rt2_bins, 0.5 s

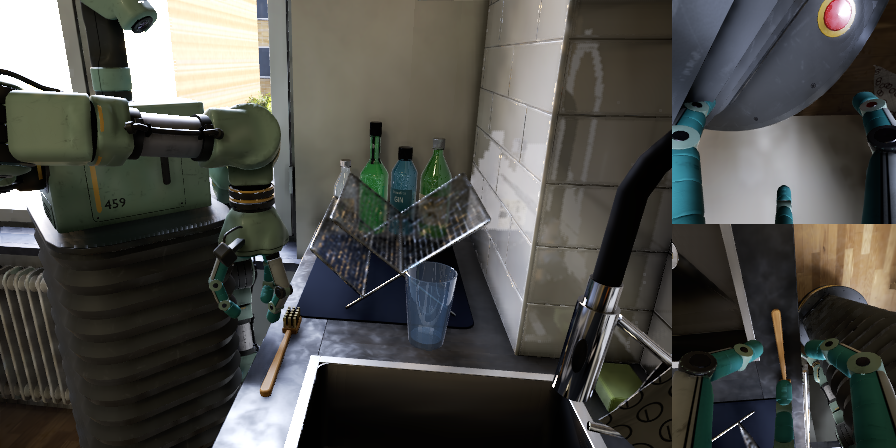R 423 59 1047, 0 0 -100, -99 -16 0, 49, tips 0 -33 147, 28 16 147, -28 16 147. L 45 232 365, 12 0 -99, -94 32 -11, 142, tips 0 82 147, 71 -41 147, -71 -41 147. Camera 970 -227 1385, -74 58 -33, 61 79 1

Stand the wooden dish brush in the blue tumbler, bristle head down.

0 130 128 94 128 128 202 167 128 128 128 128 128 128 128 128 128 128 128 128 128 128 128 0 128 128 128 128 128 128 128 128 128
